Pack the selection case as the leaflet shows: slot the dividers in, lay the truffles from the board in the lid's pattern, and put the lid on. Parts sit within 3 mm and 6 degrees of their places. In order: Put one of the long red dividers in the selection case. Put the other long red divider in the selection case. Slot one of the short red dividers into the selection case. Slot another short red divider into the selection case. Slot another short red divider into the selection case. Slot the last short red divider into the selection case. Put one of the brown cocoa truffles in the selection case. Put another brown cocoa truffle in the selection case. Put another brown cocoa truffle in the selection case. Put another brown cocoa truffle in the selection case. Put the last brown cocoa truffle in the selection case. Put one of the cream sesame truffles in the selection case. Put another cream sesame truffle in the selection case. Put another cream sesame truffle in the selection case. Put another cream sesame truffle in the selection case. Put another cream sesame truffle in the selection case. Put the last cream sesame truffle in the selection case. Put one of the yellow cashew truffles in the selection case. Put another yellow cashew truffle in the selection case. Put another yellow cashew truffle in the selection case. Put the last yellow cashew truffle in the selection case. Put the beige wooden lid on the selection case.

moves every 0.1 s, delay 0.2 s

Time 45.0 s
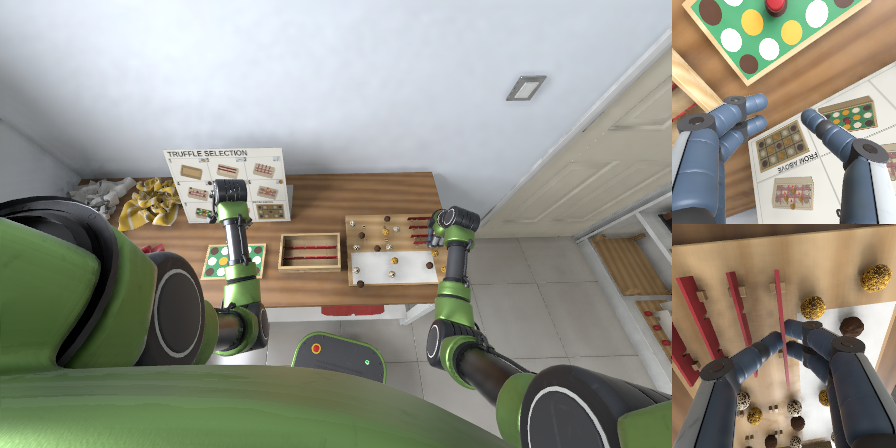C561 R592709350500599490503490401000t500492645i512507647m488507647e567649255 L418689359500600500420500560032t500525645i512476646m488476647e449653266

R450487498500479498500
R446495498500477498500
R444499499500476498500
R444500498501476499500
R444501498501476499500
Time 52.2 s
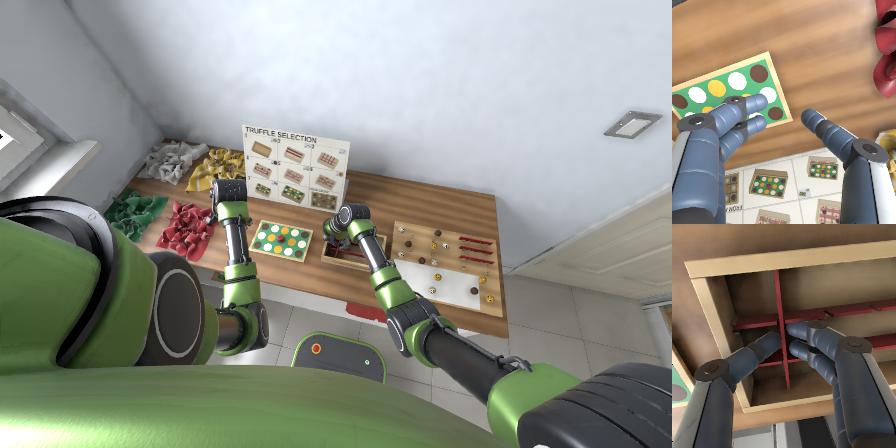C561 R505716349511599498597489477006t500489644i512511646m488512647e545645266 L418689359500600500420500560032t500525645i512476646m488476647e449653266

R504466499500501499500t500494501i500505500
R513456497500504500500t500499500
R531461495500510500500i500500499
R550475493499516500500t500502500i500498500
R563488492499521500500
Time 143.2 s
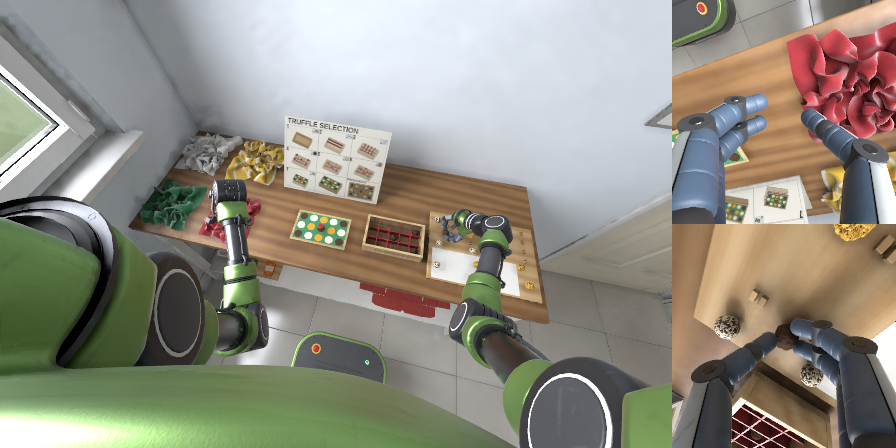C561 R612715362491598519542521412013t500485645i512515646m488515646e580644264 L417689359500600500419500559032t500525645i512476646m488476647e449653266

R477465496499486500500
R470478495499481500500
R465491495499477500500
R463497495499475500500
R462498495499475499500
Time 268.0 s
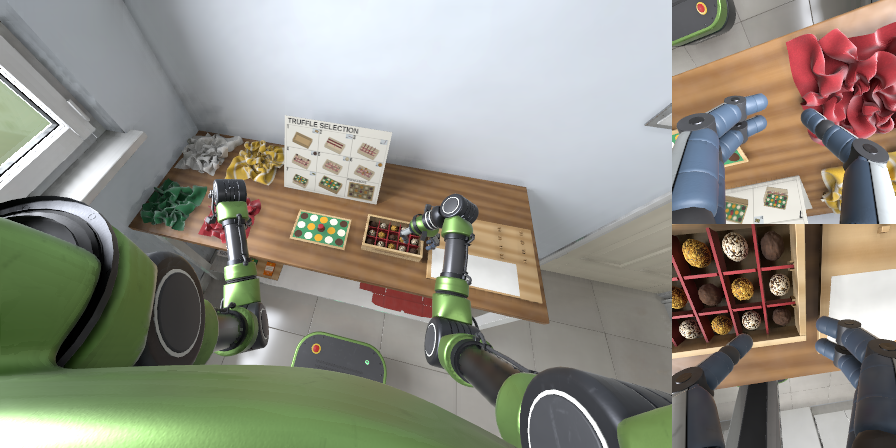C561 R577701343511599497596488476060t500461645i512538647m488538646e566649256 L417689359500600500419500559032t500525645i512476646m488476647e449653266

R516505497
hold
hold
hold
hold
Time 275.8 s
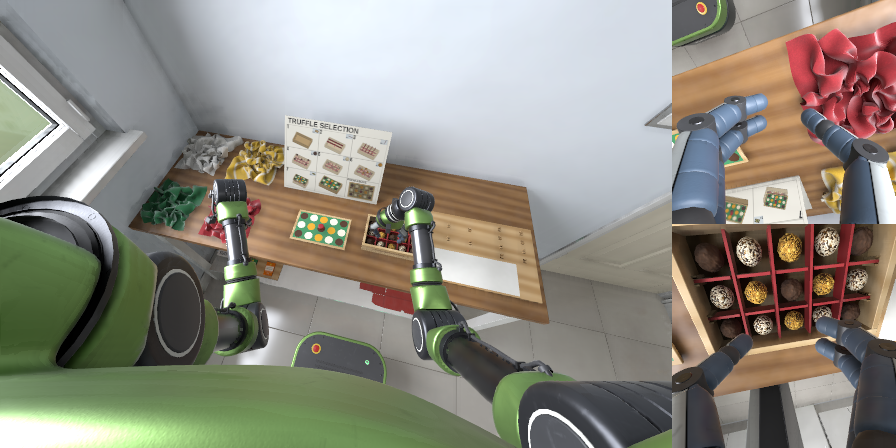C561 R550703351517599496596483476060t500461645i512538647m488538646e558647262 L418689359500600500419500559032t500525645i512476646m488476647e449653266

hold
hold
hold
R501506499
R501512499
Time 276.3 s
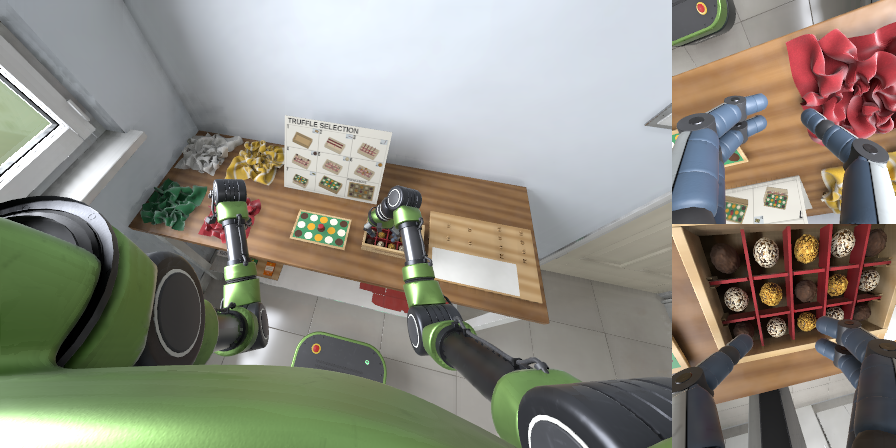C561 R546704352521598495595479477060t500461645i512538647m488538646e557646264 L417689359500600500419500559032t500525645i512476646m488476647e449653266

R501515499
R501512499
R501509499
R501506498
R500503497
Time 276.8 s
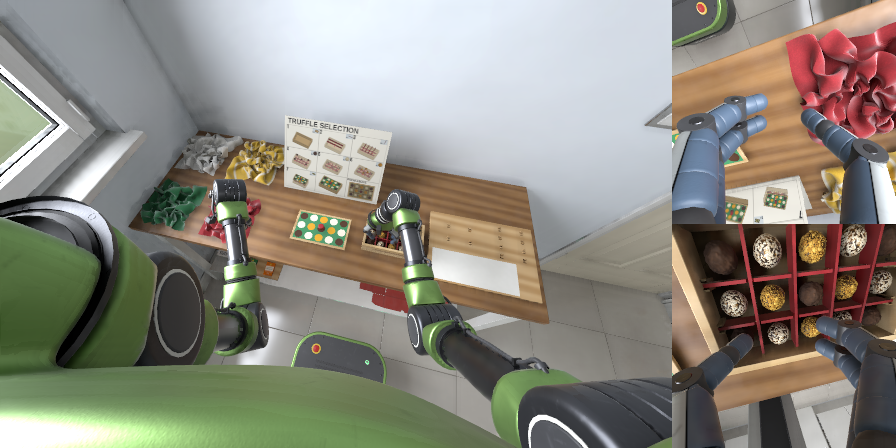C561 R546709352520598495595479477060t500461645i512538647m488538646e557646264 L417689359500600500419500559032t500525645i512476646m488476647e449653266

R499501496
hold
Rt500499500
R500498498t500499501
R501494499t500498501
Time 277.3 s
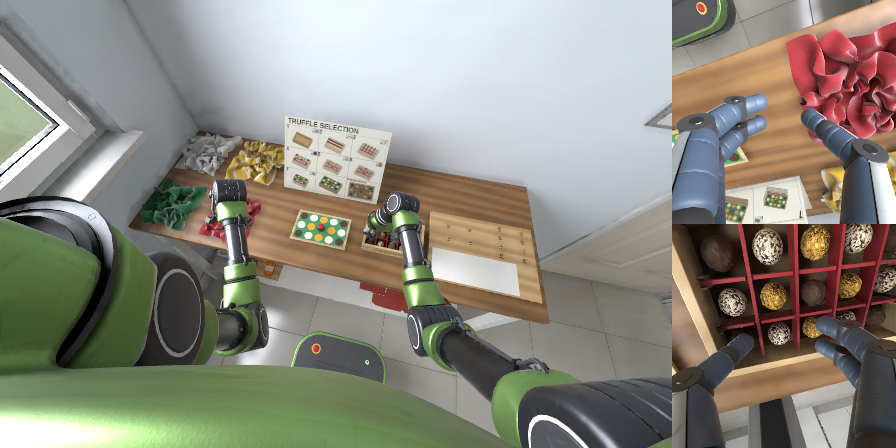C561 R546710351520598495595479477059t500462645i512538647m488538646e557646264 L417689359500600500419500559032t500525645i512476646m488476647e449653266

R501487499
R499479498500500501500
R490474491501500505500t500501500
R480473484502500509500
R471476478503500512500
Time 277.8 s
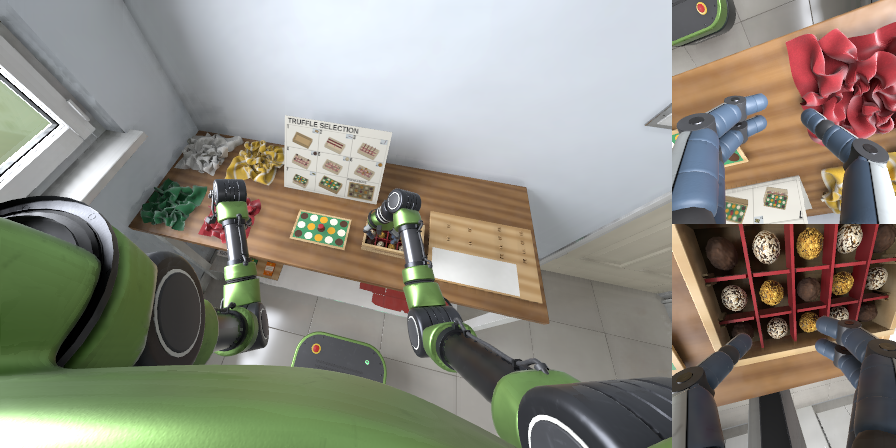C561 R546706351520598495595479477061t500460646i512538647m488538646e557647263 L417689359500600500419500559032t500525645i512476646m488476647e449653266

R468482475503500513500
R471487478503500512500
R478492483502500510500
R487495490
hold
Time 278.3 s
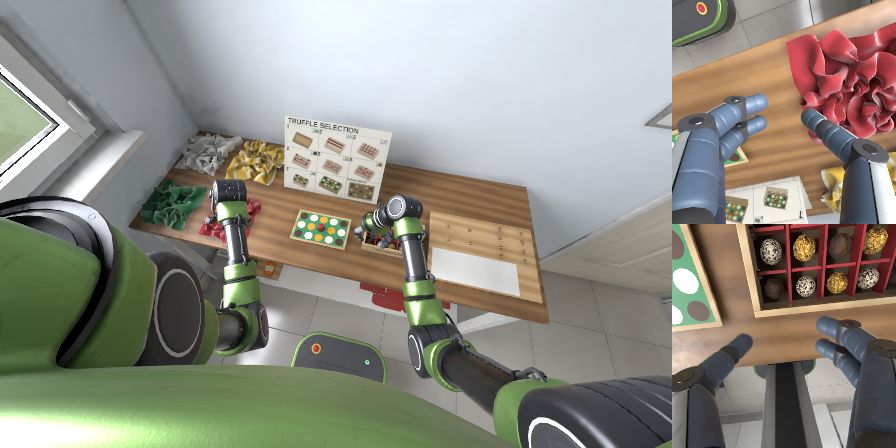C561 R534697343504600499597496476060t500461646i512538647m488538646e557650254 L417689359500600500419500559032t500525645i512476646m488476647e449653266

hold
hold
hold
R508499496500503500500 L507500500500503500500
R517498493500507500500 L516502501500506500500
R531497489500512500500 L529504503500511500500
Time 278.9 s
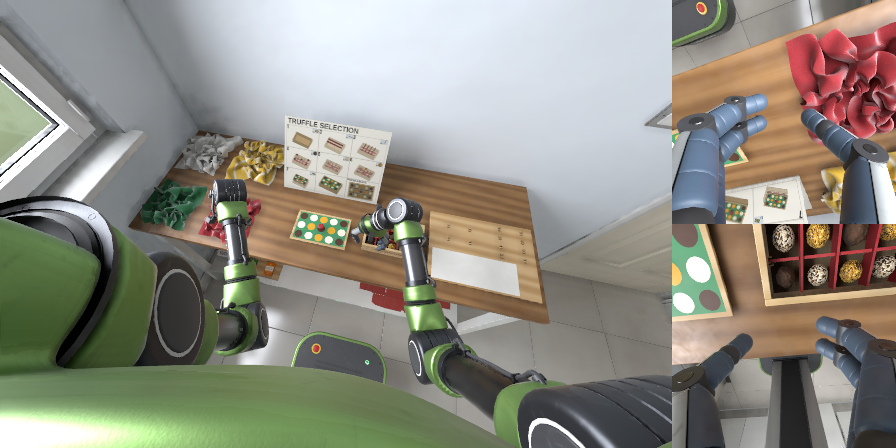C561 R531696341500600500597500476060t500461646i512538647m488538646e557650251 L417689359500600500419500559032t500525645i512476646m488476647e449653266

R542497485500517500500 L541505504500515500500
R552497481500521500500 L550506506500519500500
R557496480500523500500 L555508507500521500500
R559495480500524500500 L558509507501522500500
R558495480500524499500 L558509508501522499500
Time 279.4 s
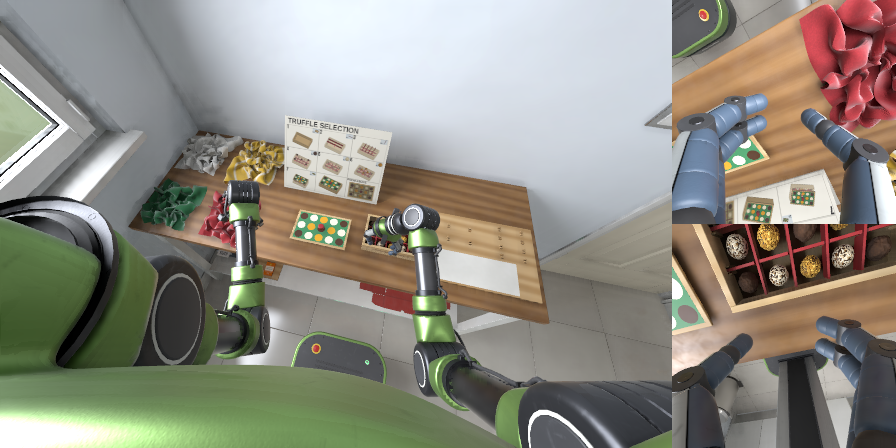C561 R544696337500600500591500459060t500461646i512538647m488538646e559652244 L430691361500600500430500572032t500525645i512476646m488476647e451653264

R558496479500524499500 L559509508500523499500
R559496479500524499500 L558509508500523499500
R559496479500524499500 L558508508500523499500
R559496479500524499500 L558508507500522499500
R559495479500524499500 L558508507501522499500
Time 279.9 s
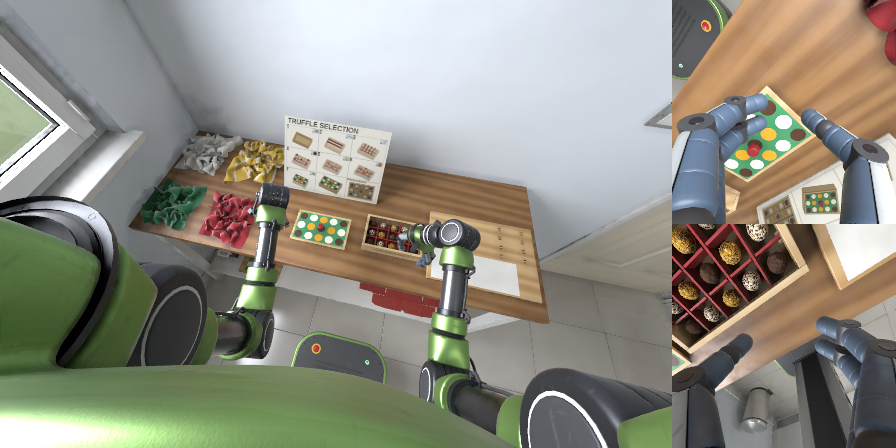C561 R569694329499600500571501430060t500461646i512538647m488538646e560653234 L454695365499600500457500590032t500525645i512476646m488476647e452653264

R559495479500524499500 L558510507501522499500
R559495479500524499500 L554513507501521499500
R559495480500524499500 L548518506500519500500
R559496480500524499500 L533521504500513500500
R558496480499524499500 L519521502500508499500
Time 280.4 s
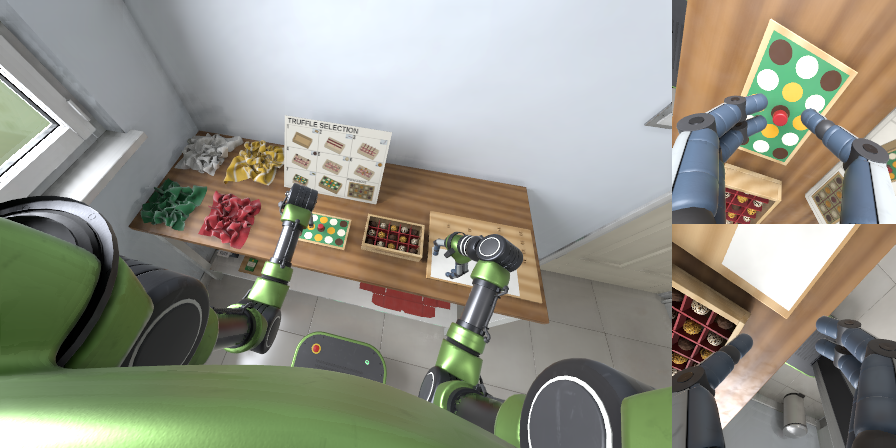C561 R593692321499600500543501410060t500461646i512538647m488538646e559653231 L478699368500600500488500599032t500525645i512476646m488476647e455652268

R558496479499524499500 L508515500
R558495479499524499500
R556495480500523499500
R553495482500521499500
R543496485500518500500
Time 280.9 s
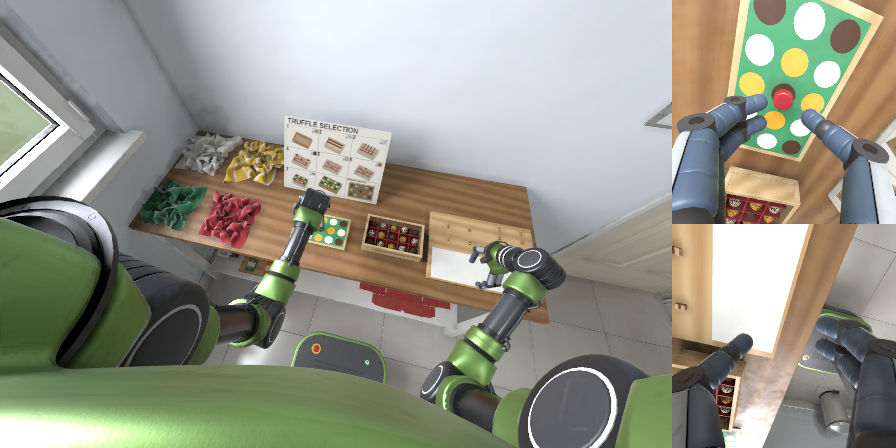C561 R618691312499600500509500400060t500461646i512538647m488538646e562653233 L487707369500600500500500600032t500525645i512476646m488476647e457652270

R532497488500513499500
R518498492500508499500
R508498496
hold
hold
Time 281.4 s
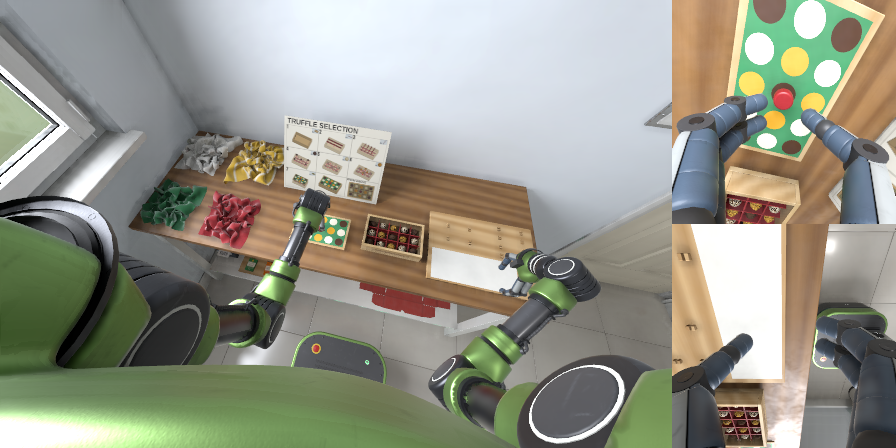C561 R635690306499600500485500401060t500461646i512538647m488538646e567653236 L487707369500600500500500600032t500525645i512476646m488476647e457652270

hold
hold
hold
R498499499
hold
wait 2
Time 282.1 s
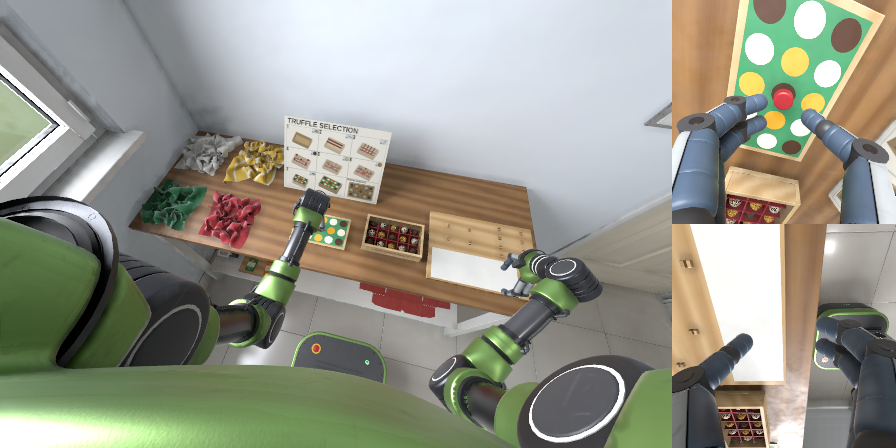C561 R636689306500600500484500401060t500461646i512538647m488538646e567653236 L487707369500600500500500600032t500525645i512476646m488476647e457652270

L499505500
L499511500
L499517500
L500520500
L500520500
L500517499
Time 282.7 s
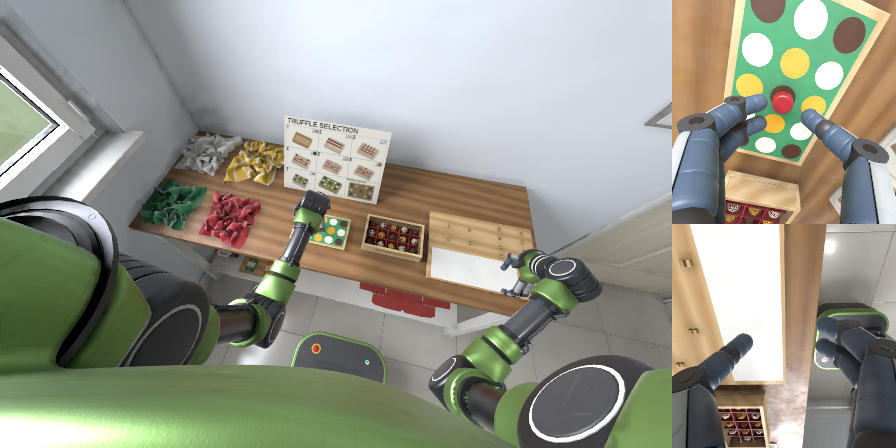C561 R636689306500600500484500401060t500461646i512538647m488538646e567653236 L487710369500600500500500600032t500525645i512476646m488476647e457652271

L499511499
hold
hold
Lt500496500i500503500m500504500
Lt500495500i500504500m500505500
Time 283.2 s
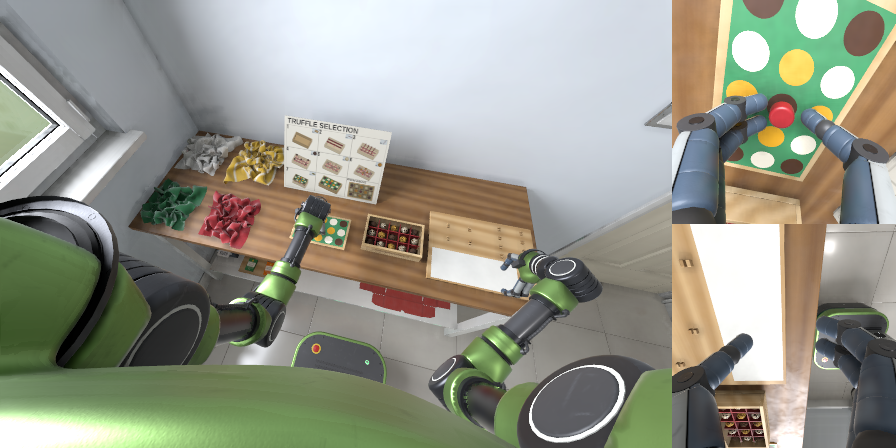C561 R636689306500600500484500401060t500461646i512538647m488538646e567653236 L487716370500600500500500600032t500525645i512476646m488476647e457652271

Li500504500m500505500
Lt500495500i500504500m500505500
Lt500495500i500504500m500505500
Lt500495500i500504500m500505500
Lt500501500i500504500m500501500
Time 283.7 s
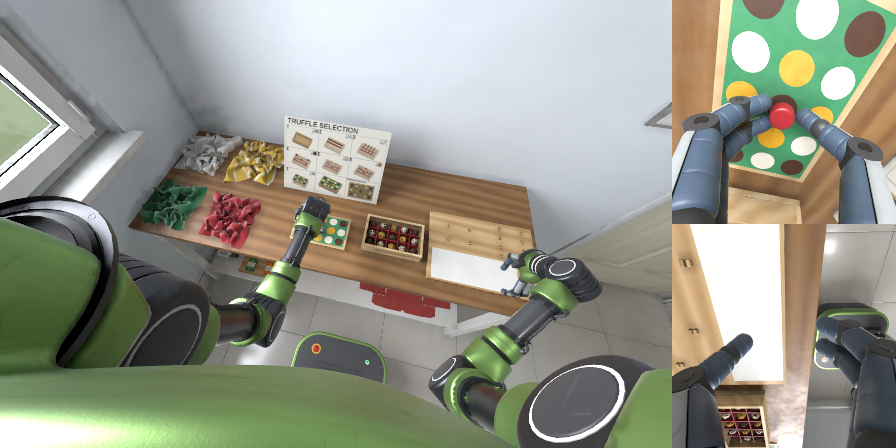C561 R636689306500600500484500401060t500461646i512538647m488538646e567653236 L487716369500600500500500600023t500520645i512480646m488481647e457652271

Lt500501500i500504501
Li500501500
Lt500489496i500506497m500509497
Lt500481492i500512494m500515494
L500499500t500481492i500513495m500516494
hold
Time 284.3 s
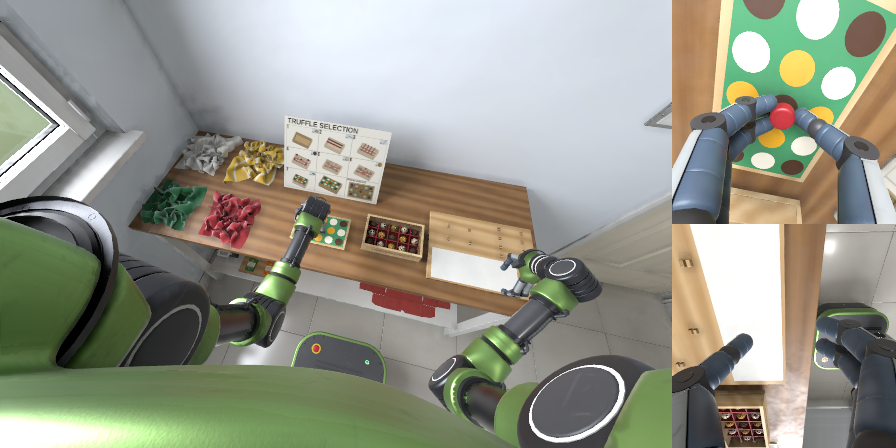C561 R636689306500600500484500401060t500461646i512538647m488538646e567653236 L487716369500600500500500600015t500517645i512486646m488484647e457652271

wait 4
L499498500
hold
hold
L499499499
Lt500482492i500513495m500516493
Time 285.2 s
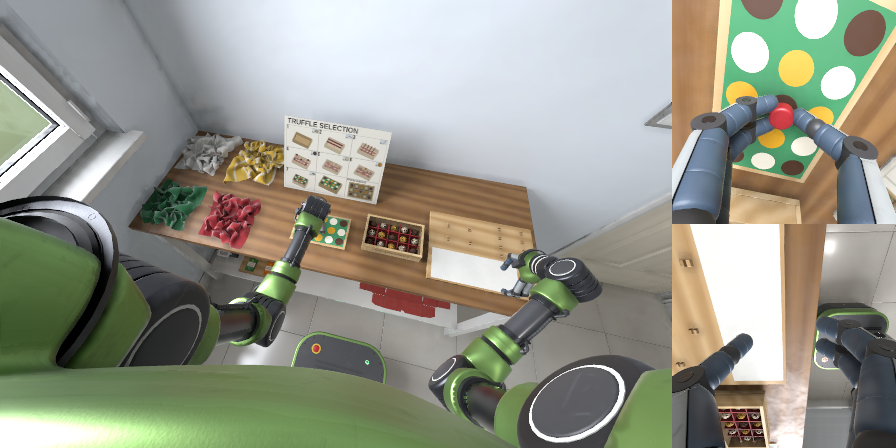C561 R636689306500600500484500401060t500461646i512538647m488538646e567653236 L487716370500600500500500600013t500515645i512486646m488485647e457652271

Lm500517493
L499495499t500481491i500514494
L499487499m500518493
L500476499t500480491i500515494m500518492
L500464500m500519492
L506458498t500479490i500517493m500520491
L517459496t500477488i500518492m500522490
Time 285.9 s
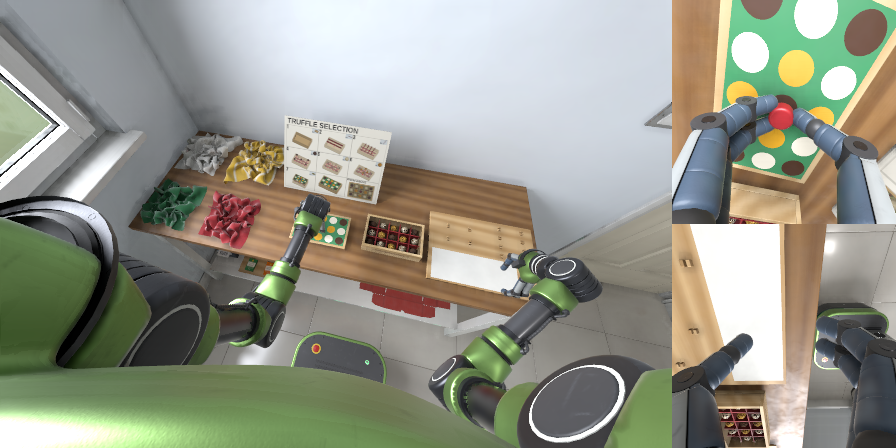C561 R636689306500600500484500401060t500461646i512538647m488538646e567653236 L487713370500600500500500600013t500515644i512486646m488485647e457652271

L532468494501500500500
L546481492
L556491491501500499500
L560497490
L562498489501500498500
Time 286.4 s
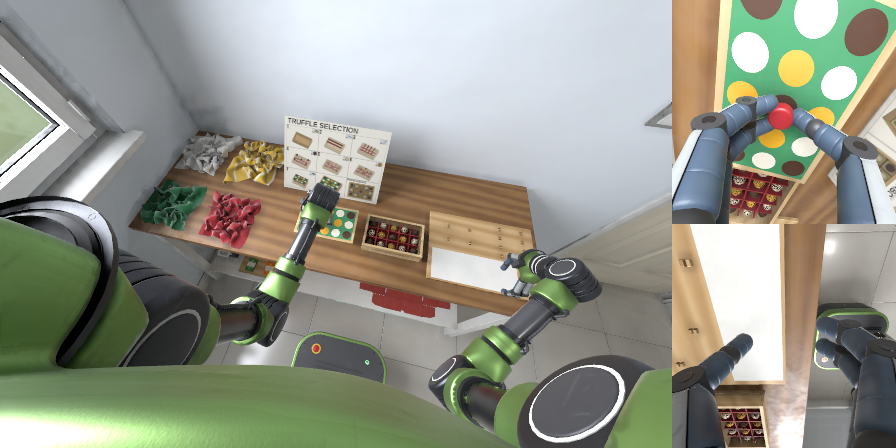C561 R636689306500600500484500401060t500461646i512538647m488538646e567653236 L494699369500600501500499600012t500515644i512486646m488485646e459651272

L562499489
L562499489
L561499489501501498500
L561499489
L561498489
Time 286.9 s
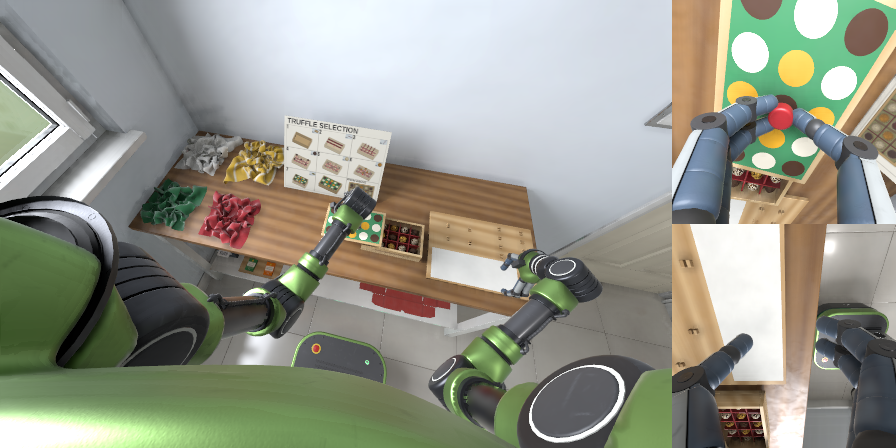C561 R636689306500600500484500401060t500461646i512538647m488538646e567653236 L522698364502600502500498600012t500515644i512486646m488485646e468649277

L561498489501500499500
L559498489501500498500
L550501491
L536505493
L521507495501500499500
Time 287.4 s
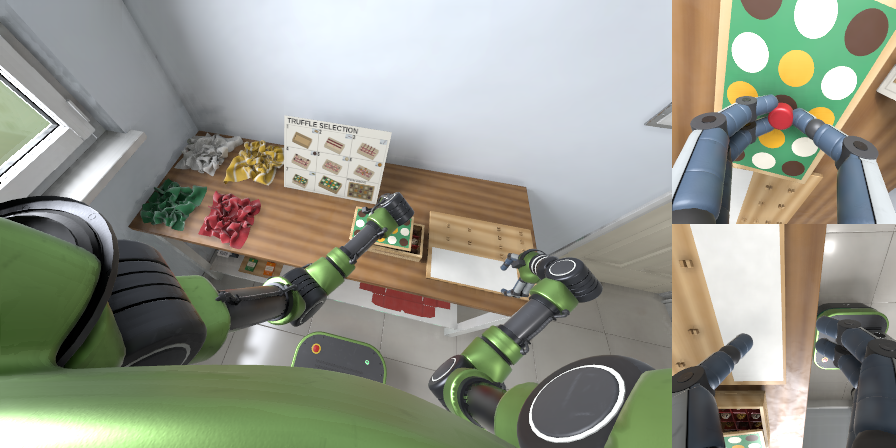C561 R636689306500600500484500401060t500461646i512538647m488538646e567653236 L548699360503600503501497600012t500514644i512486646m488485646e481644282

hold
hold
hold
hold
L499502500498501500500
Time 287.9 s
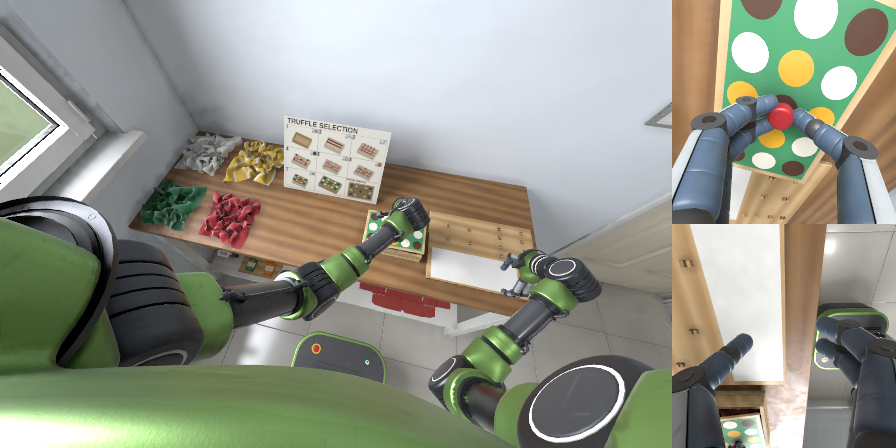C561 R635689306500600500484500401060t500461646i512538647m488538646e566653236 L558701358504600504501496600012t500514644i512486646m488485646e487641284

L499505500497502500500t500478489
R499499500 L498507500496502500500
L498507499496502500500
L498504499
L497501498
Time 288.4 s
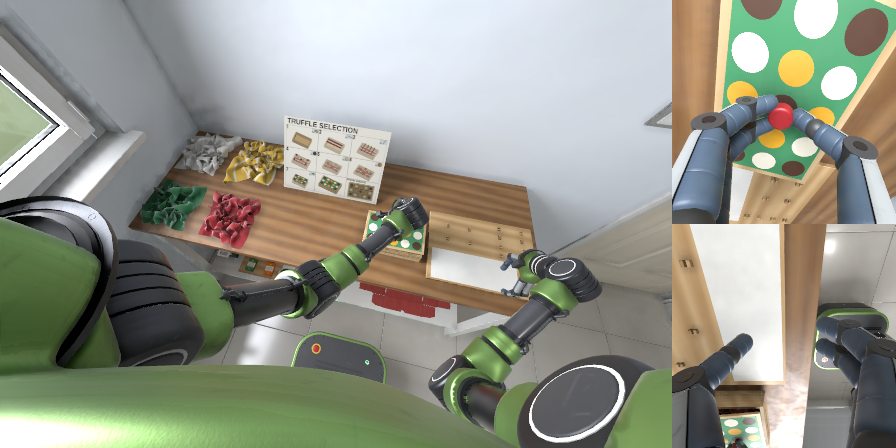C561 R635689306500600500484500401060t500461646i512538647m488538646e566653236 L558703358504600501502498600012t500515644i512486646m488485646e488640285

L496500498
L496500497499500500500
L497501498498500501500
L498501499498500502500
L499502501497500503500t500478490m500523489
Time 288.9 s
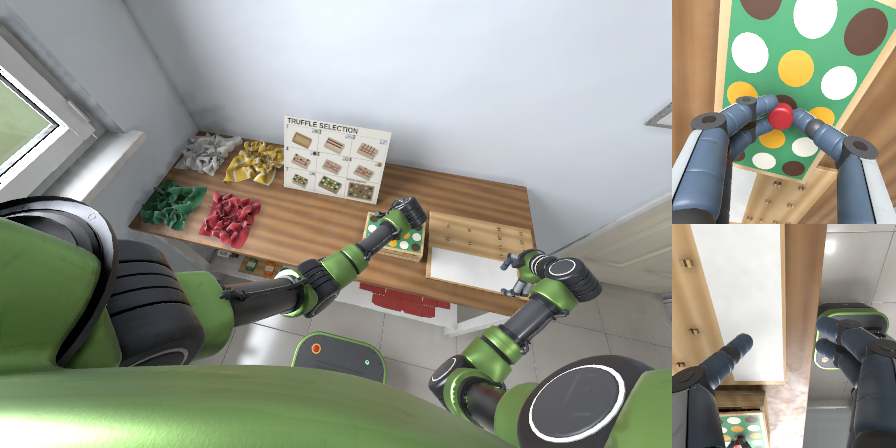C561 R635689306500600500484500401060t500461646i512538647m488538646e567653236 L557704358504600499503501600012t500515644i512486646m488485646e488640286

L499503501497500503500
L499504501
L498505500
hold
hold
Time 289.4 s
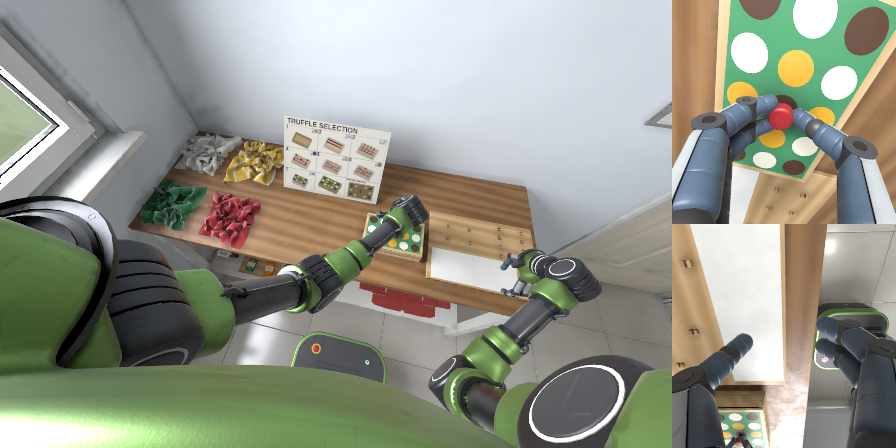C561 R635689306500600500484500401060t500461646i512538647m488538646e566653236 L557705358501600495503505600012t500514644i512486646m488485646e490638288

hold
L498502500t500483493i500513495m500518492
Lt500494498i500505499m500506498
Lt500501500i500499500m500499500
Lt500502500i500498500m500498500
Lt500503500i500497500m500497500
Lt500504500i500497500m500497500
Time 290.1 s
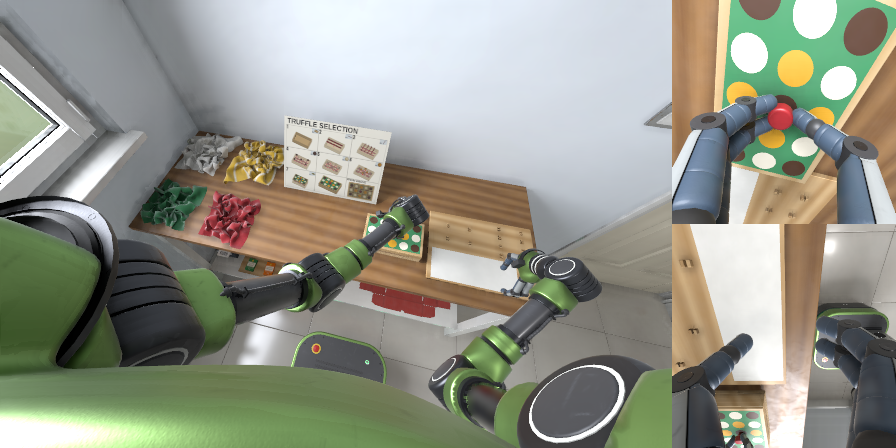C561 R635689306500600500484500401060t500461646i512538647m488538646e567653236 L557706358500600495503505600015t500515644i512485646m488483647e491638289

R499499499 Lt500508501i500493500m500494500
Lt500506501m500494499
Lm500497499
Lt500502500m500499500
L499497499t500501500
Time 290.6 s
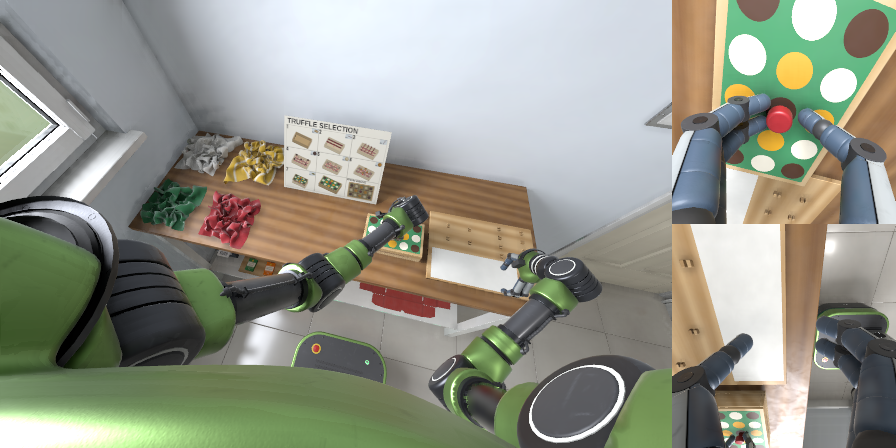C561 R636689306500600500484500401060t500461646i512538647m488538646e567653236 L557707358500600495503505600029t500523645i512478646m488476647e490638288

L499491499m500501500
L498483499t500505500i500495500m500496500
L492471497t500513500i500487500m500488500
L485461495t500513500i500487500m500487500
L475458492
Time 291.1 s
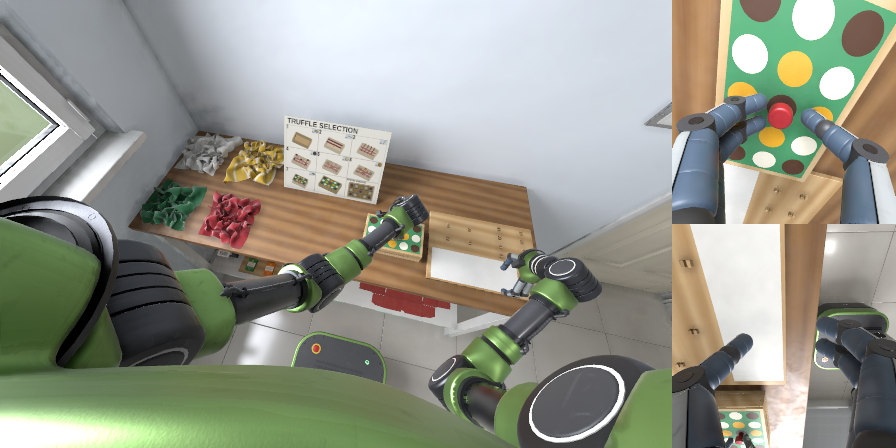C561 R636689306500600500484500401060t500461646i512538647m488538646e567653236 L557705358500600495503505600034t500526645i512475646m488475647e490638288

L469459491
L470467491t500502500
L476476493
L485486495
hold
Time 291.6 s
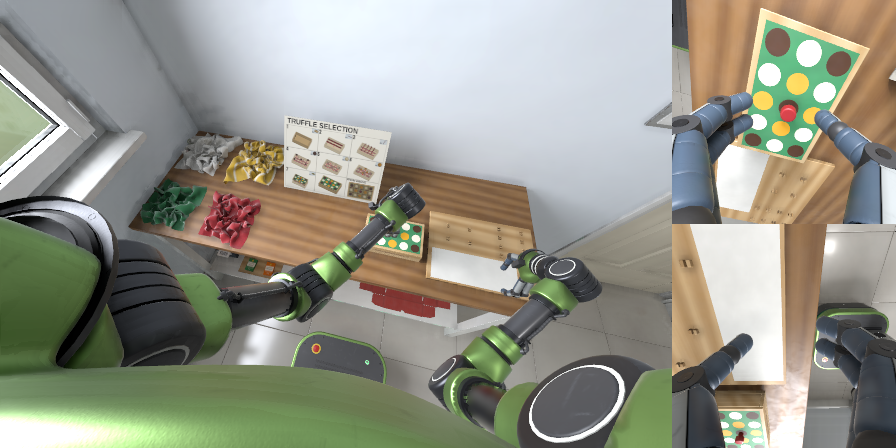C561 R636689306500600500484500401060t500461646i512538647m488538646e567653236 L548689356501600495503505600059t500539645i512463646m488463646e483643283

hold
hold
hold
hold
hold
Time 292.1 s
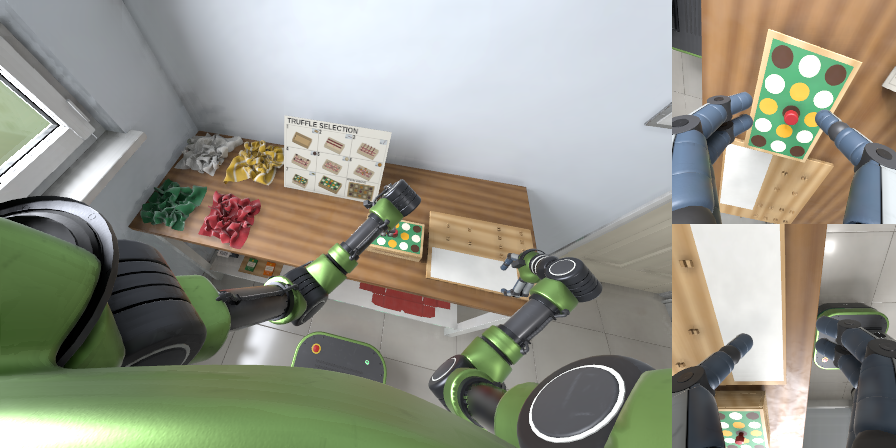C561 R636689306500600500484500401060t500461646i512538647m488538646e567653236 L545686355500600495503505600060t500539645i512463646m488462646e481644282

hold
hold
hold
L498500499
hold
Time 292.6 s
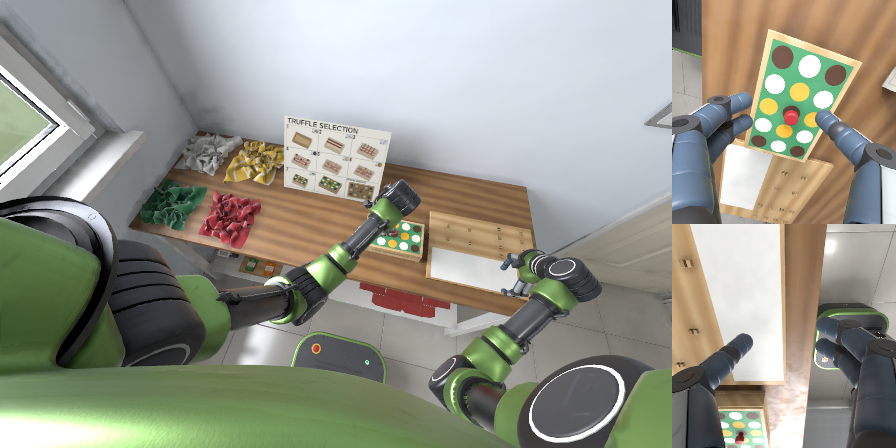C561 R636689306500600500484500401060t500461646i512538647m488538646e567653236 L545685355500600495503505600060t500539645i512463646m488462646e481644282

done
